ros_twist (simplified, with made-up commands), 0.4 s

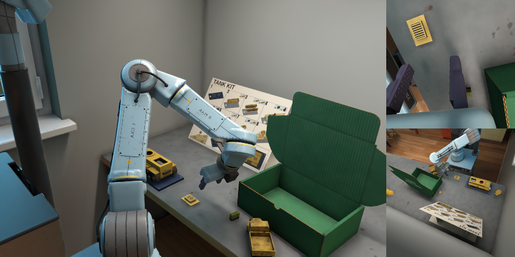R 416 50 96, 9 47 -88, 98 -17 1, 52. Camera -233 -529 663, 62 67 -41, 73 -68 1

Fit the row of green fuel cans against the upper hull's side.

twist: {linear: {x: 0.004, y: -0.206, z: -0.067}, angular: {x: -0.27, y: 0.06, z: -0.12}}
gripper: {position: 0.052}
